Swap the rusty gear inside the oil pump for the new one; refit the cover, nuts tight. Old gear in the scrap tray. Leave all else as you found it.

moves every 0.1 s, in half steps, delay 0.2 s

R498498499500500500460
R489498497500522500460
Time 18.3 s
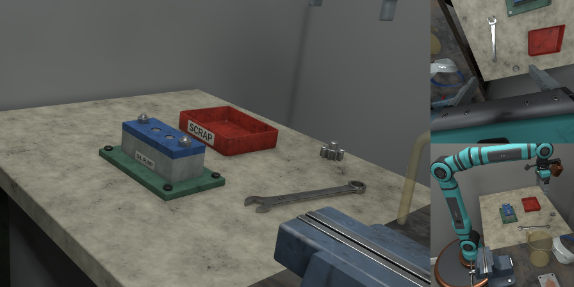C520 R549519444500600500435500576110

R473498493500554500460
R442498485500584500460
R406500476500600500474
R373506469500604500500
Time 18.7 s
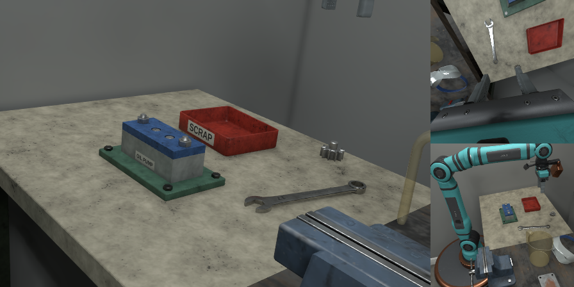C520 R545519443500600500455500589035

R353516464500606500500
R346532462500606500500
R348550461500606500500
R359576465500606500500
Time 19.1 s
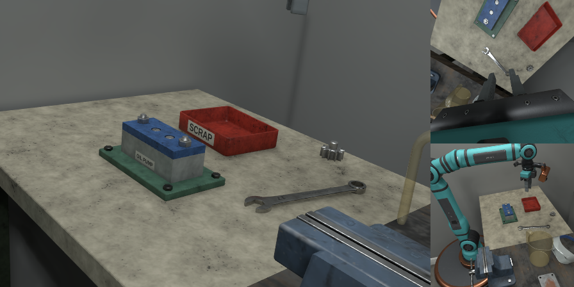C520 R526520439500600500507500600030

R375600469500606500500
R404620477500606500500
R433630481500606500500
R459618489501600502500
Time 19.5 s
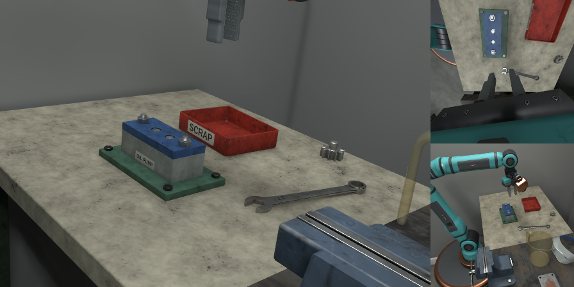C520 R503534433500600500564500577030

R479594493501594502500
R491560498501570502500
R498532499500542500500
R500514500
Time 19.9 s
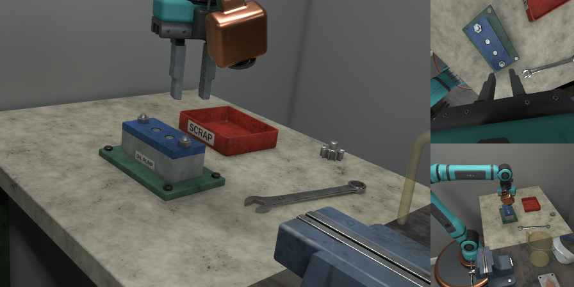C520 R496553431500600500595500530030

hold
hold
R498500499
hold
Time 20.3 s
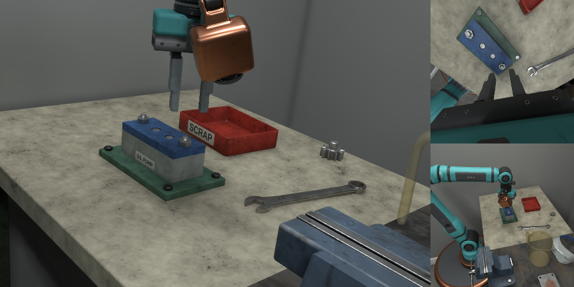C520 R496556431500600500598500518030

hold
hold
R500498500
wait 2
R499496498
hold
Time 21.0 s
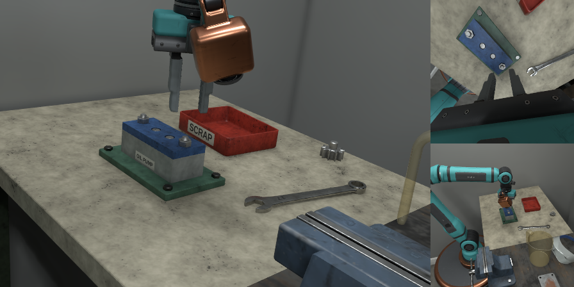C520 R496556431500600500598500518030

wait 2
R498500501
R498516501
R498536501500502500500
R498554499
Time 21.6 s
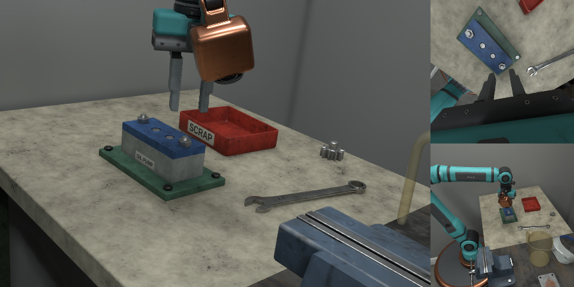C520 R496556431500600500598500518030

R498562499
R498550499
R499534498
R500514500
